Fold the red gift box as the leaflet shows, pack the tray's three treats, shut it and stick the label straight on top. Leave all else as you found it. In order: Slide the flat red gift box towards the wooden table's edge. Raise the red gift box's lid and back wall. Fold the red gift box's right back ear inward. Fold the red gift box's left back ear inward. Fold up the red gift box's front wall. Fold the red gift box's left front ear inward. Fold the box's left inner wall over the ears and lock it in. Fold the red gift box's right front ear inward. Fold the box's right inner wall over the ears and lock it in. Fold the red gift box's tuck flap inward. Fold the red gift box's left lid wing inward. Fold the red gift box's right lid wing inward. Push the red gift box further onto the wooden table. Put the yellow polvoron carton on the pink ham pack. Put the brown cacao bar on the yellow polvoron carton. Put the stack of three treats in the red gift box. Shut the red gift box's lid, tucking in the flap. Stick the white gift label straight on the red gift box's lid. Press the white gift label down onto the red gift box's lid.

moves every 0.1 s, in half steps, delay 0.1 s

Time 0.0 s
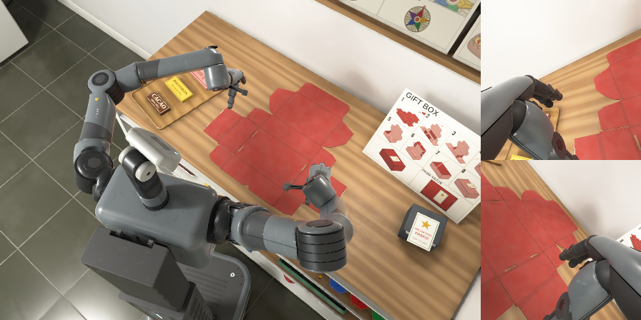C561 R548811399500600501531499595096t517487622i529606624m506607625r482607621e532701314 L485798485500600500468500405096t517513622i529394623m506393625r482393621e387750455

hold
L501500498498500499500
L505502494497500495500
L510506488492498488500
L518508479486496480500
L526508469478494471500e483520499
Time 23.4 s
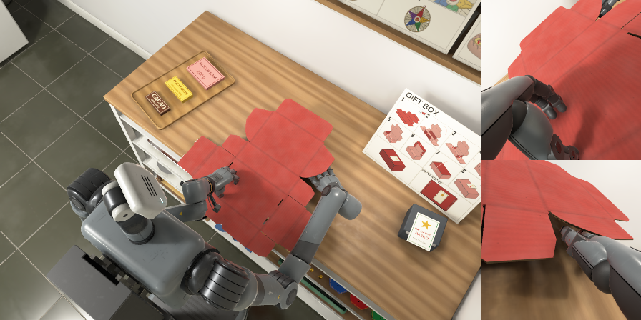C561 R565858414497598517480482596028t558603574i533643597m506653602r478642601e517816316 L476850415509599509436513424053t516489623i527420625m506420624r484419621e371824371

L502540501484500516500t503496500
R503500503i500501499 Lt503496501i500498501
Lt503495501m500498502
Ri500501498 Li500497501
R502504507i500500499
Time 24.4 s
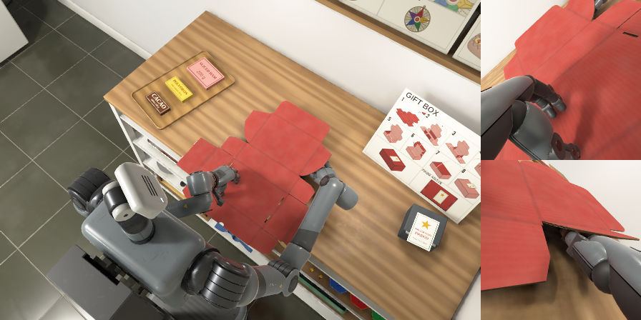C561 R563861426496598517477483596029t558603574i533643596m506654601r478643599e519813326 L476850416502600502436502424052t519486624i527417625m506418624r484419621e376825373

R498414506488482495500i500501500 Lt498498500i500501500
R495398488488484495500e521484502 Lt497499500i500502500
R485400477490484497500t502500499 Lt497500500i500503500m500500502
R470412464491486498500 Lt497501500i500504500
R455422451493488499500 Lt497502500i500504500
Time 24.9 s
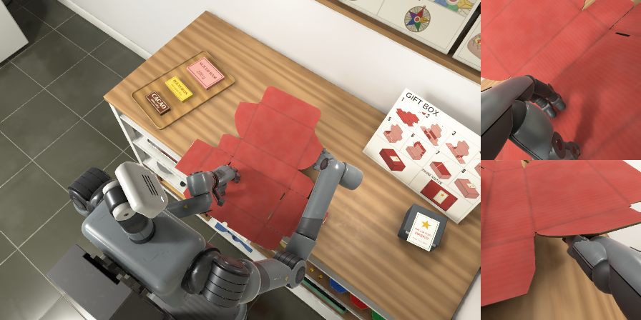C561 R560841426498600507463492593028t556604574i533643596m506653602r478642600e524808329 L476850416503600503436504423051t519485624i527416625m506418624r484419621e376825373

R445434441494490500500t503499500 Li500504500m500500502
R442444435494492500500 Lt498501500i500504501
R438456431493494499500t503499500
R433466430493494499500t503499500 Lt499501500i500504500
R431480426491492498500t503499500 Lt499502500
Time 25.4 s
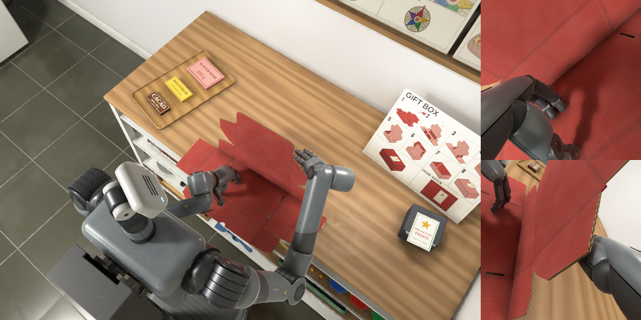C561 R546823409500600503456497590028t558603574i533643596m506653602r478642600e523813316 L477850416502600502436503424051t517486624i527418625m506419625r484419621e376825373

R433494425490492497500t503499500
R431510426488494495500e483508428
R432520429487496497500t503499500e485502422
R456518453491496498500t501499500 Lt499503500m500498501
R486508486 Li500500499
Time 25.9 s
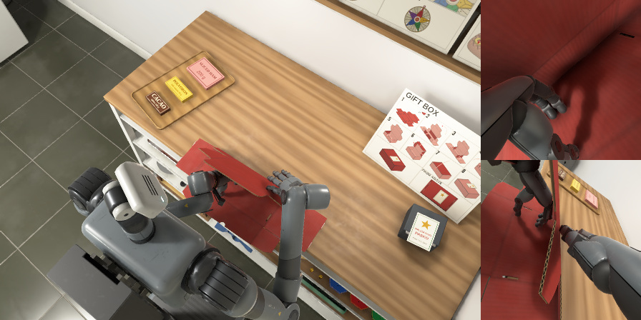C561 R527822388504600495451507587029t560603574i533643596m506653602r478642600e517816298 L477850416501600501436502424050t517486623i526421625m506419625r484419621e377825373

R523496525499496502500t499500500 Li500499500
R556486558500494503500t497501500 Lm500499501
R573486575499494502500t496501500 Lt500504500i500498500
R576492577498494499500t500499500 Li500498500
R576498577498494499500t502499500
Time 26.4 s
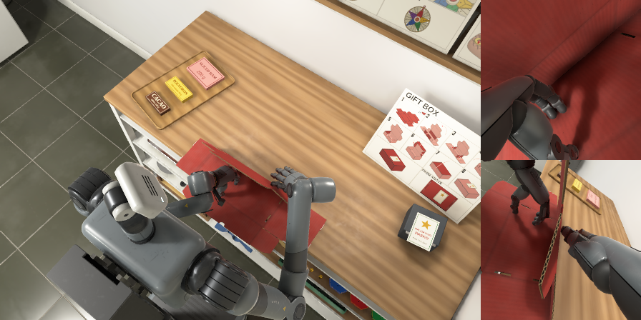C561 R534820395504600493448508585027t556604574i533643596m506653602r478642600e523812306 L477850416501600501435502424050t516486623i526421624m506419624r484419621e377825373

R574504576497494497500t503499500 Lt500504501i500497501
R574520573497494495500t502499500
R571536571495496493500t502499500 Lt500505501
R568546571495496493500t501500500 Li500497500
R568548568495496493500t501500500 Li500496500
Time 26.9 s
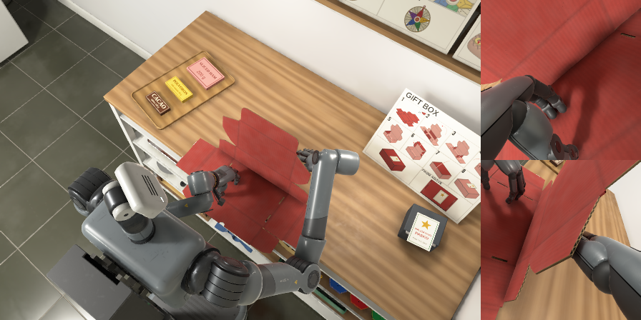C561 R554823415506599489444513582029t558602574i533643596m506653602r478642600e533801326 L476850416501600501435501424050t516486623i526421625m506419625r484419621e377825373

R570534525497496495500t499501500 Lt501506501
R574514471
R576508438498498496500 Lt501506501
R569512430495496493500 Li500496500
R550520435488492490500
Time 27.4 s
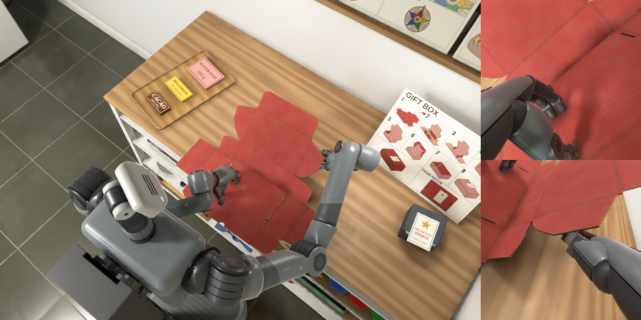C561 R573830415511598485442518579028t558603574i533643596m506653602r478642600e538793332 L477850416501600501435501424051t516486624i527419625m506419624r484419621e377825373

R529528441482486485500 Lt501507500
R514534446477482481500
R509536450477482481500 Lt501507500
R503524469485488487500 Lt501508500i500498500m500498502
R502510491
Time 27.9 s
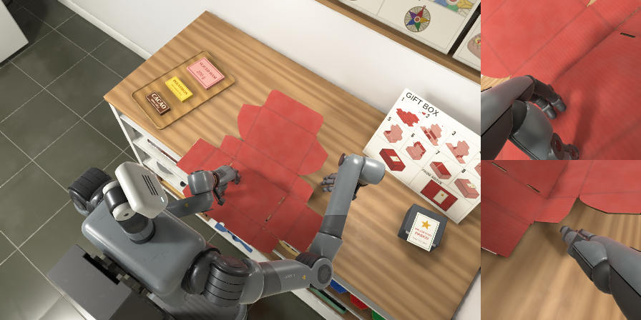C561 R581837398527592472436539567028t558603574i533643596m506653602r478642600e540793324 L477850416501600501435501424051t516487624i527418625m506419624r484419621e377825374

Li500499500m500497502
Li500501500
Li500502500m500496501
Li500502500
hold
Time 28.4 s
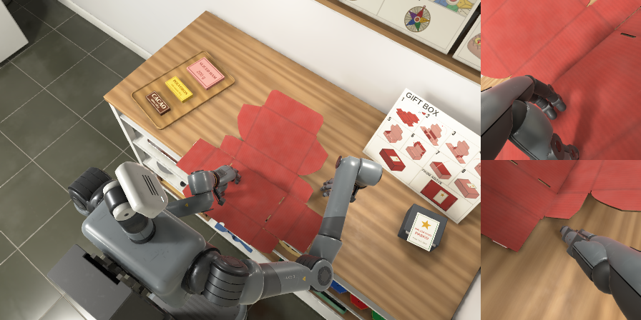C561 R582838396530591471436542564028t558603574i533643596m506653602r478642600e540794323 L477850416501600501435501424052t516487624i527418625m506420624r484419621e377825374

R502502504 Lt502508500i500502500
Lm500496502
Lm500495502
Li500503500
hold
R494506508
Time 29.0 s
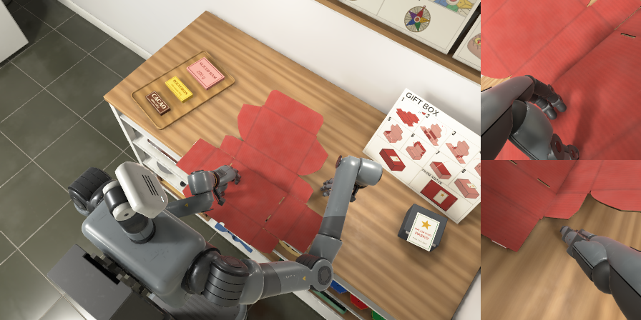C561 R582838397530591471436542564028t558603574i533643596m506653602r478642600e540794323 L477850416501600501435501424051t516487623i527419625m506420625r484419621e377825374

R478512526499496502500
R465518541499494502500 Lm500494501
R461518546500492500500
R464512527
R473496480
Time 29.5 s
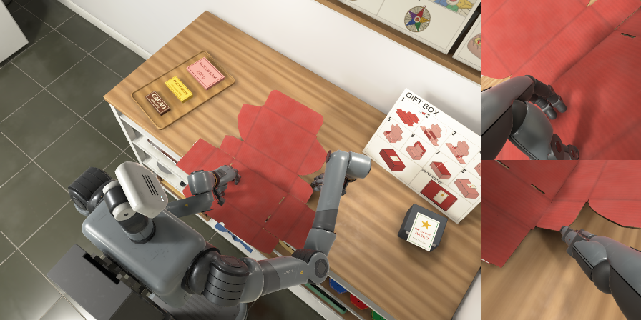C561 R574842404531591472433542561028t558603574i533643596m506653602r478642600e538795328 L477850416501600501435501424051t517487623i527420625m506420624r484419621e377825374

R481484442
R484478429500502500500e496524431 Lt502508500i500499500
R477476434 Lm500493501
R463474445497506500500
R451470456497510500500e499500439 Lm500494502
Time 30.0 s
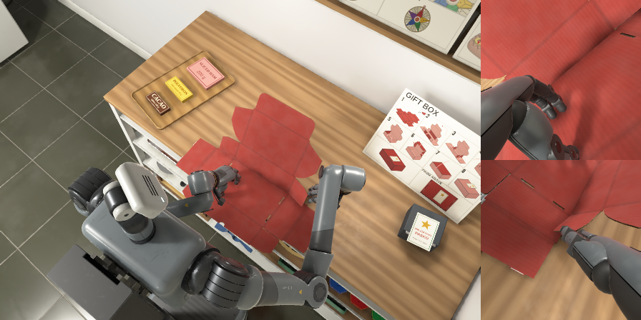C561 R567836389531591472434542563028t558603574i533643596m506653602r478642600e536800313 L477850416501600501435501424052t517488623i527419624m506419624r484419621e377825374

R448470459499510502500i500500501e511482434 Lm500494502
R445472469499510502500e512478445
R439476498499512502500e513480475
R434480525499514502500i500498502e514484502 Li500500501
R435486537499518502500i500497502e504498519 Lt502507501e490498502
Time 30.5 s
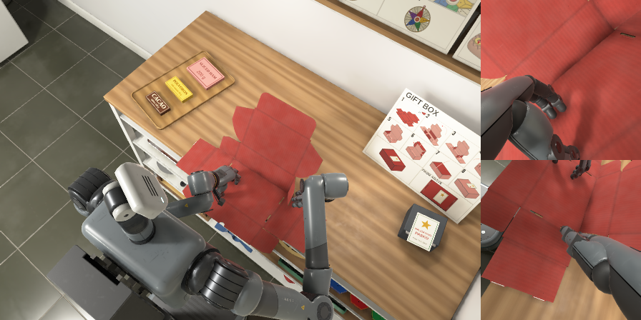C561 R551828382528591468442543569028t558603574i533642598m506653602r478642600e538797299 L476850416501600501435501424053t517488623i527419625m506419624r484419621e377825374

R437490541499522502500i500502497
R437498544499524502500
R438506545497528500500m500502498
R443512546496532499500 Lt501507500
R450520544496534499500m500502498 Li500500499
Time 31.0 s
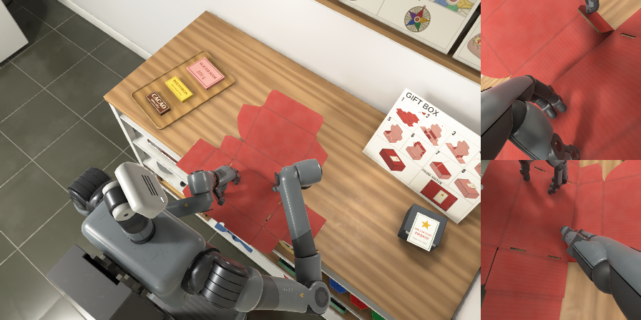C561 R533827393520590461460544580028t558603574i533643596m506652602r478642600e537799308 L477850416501600500435501424053t517488624i527419625m506418625r484419621e377825374

R456532539496534499500m500500499
R467534533496530499500 Lm500496501
R485518518m500500499
Rm500501498 Lt501506500
R502502501502500501500m500501499
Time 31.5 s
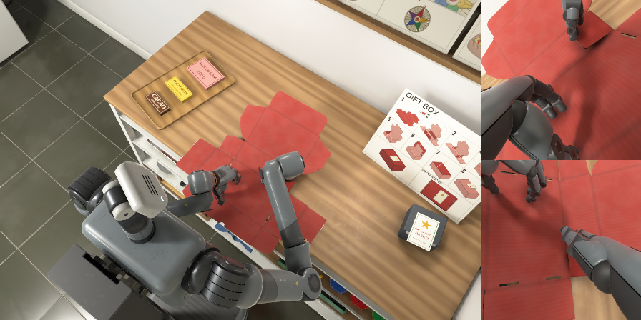C561 R524833400511588454480547586028t558603574i533643596m506653601r478642600e533804317 L477850416501600500435501424053t517488624i527420624m506418624r484419621e377825374

R511496491502494501500m500501499
R531482466504480501500m500501499
R547472448505470504500m500500501
R548468443504466508500e528470442 Lt501505501m500496502
R539468457502468513500m500499501e532460453
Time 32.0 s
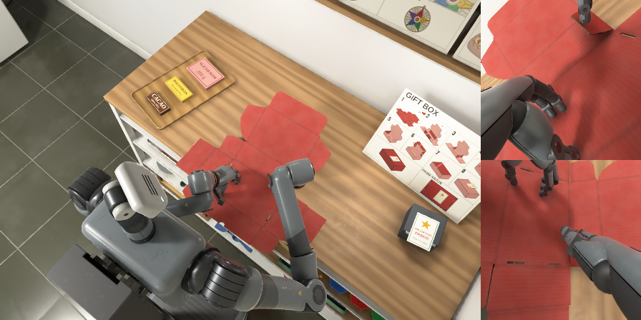C561 R531828392516590459465544583029t558603574i533643596m506654600r478642600e535802309 L477850416501600500435501424053t517488623i527419624m506418624r484419621e377825374

R525470479502472520500m500499501e525466479
R511474499501478527500e520470501 Lm500497502
R500478516500482531500e519476518
R492480525497486534500e513484532
R487482528496488536500e510484537 Lt500505500m500498501
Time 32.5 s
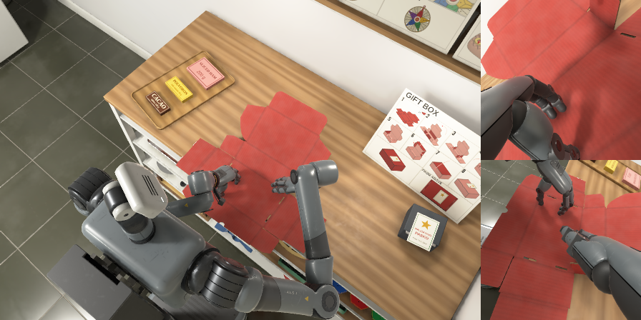C561 R534821389504593464438531572028t558603574i533643596m506653601r478642600e542793305 L477850416501600501435501424053t517488624i527419624m506418625r484419621e377825374

R486484532497490534500e509484539 Lt500498500i500502500m500501500
R484486534497490534500e506488542 Lt500492499i500505500m500503500
R483486533497490534500e505488544 Lt500489499i500506500m500504500
R483486533497490534500e502488544 Lt500490499i500505500m500504500
R487490528498492530500e498494540 Lt500493500i500502500m500503500
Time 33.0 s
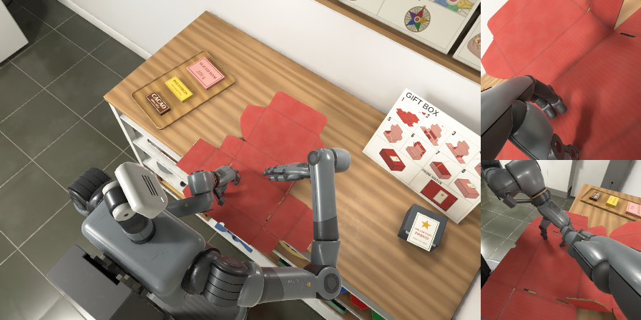C561 R528816397478589460424510564028t558603574i533643596m506653601r478642600e544789316 L476850415501600500435501424050t517487624i526422624m506418624r484419621e377825374

R493496518499496517500 Lt501495500i500501500
Lt501496500i500499500m500501500
L496528499t501497500
hold
Lt500499500i500499500m500500501
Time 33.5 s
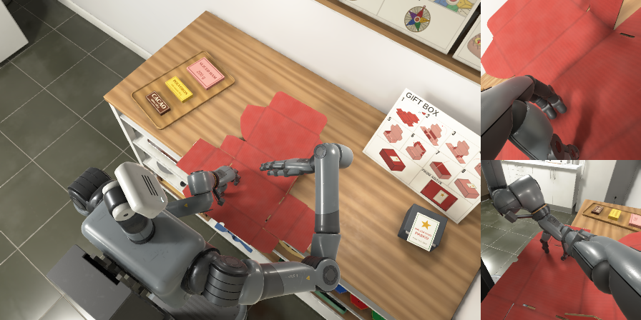C561 R526814399470586458421502562028t558603574i533643596m506653601r478642600e544788321 L476850415501600500435501424050t516487623i526422624m506419624r484419621e376825374

hold
R505504504 Li500498500
hold
R503502505
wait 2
Ri500500501r500501498 Li500498501
